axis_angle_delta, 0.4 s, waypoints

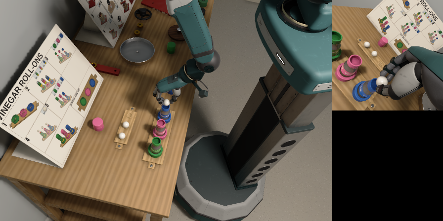R 380 -55 131, 0 0 -100, 98 -22 0, 17, tips 15 28 125, 24 61 126, 6 60 125. Base. Camera 577 514 987, -18 -52 -84, -97 22 8

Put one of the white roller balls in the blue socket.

position: 0.1 -0.1 -2.1; rotation: -0.20 -0.13 -0.97 0.5; gripper: 0.3; thumb: 0.1 1.1 -0.3; index: -0.1 -0.7 -0.2; middle: 0.0 -0.4 -0.2
base: 0.1 0.0 0.0
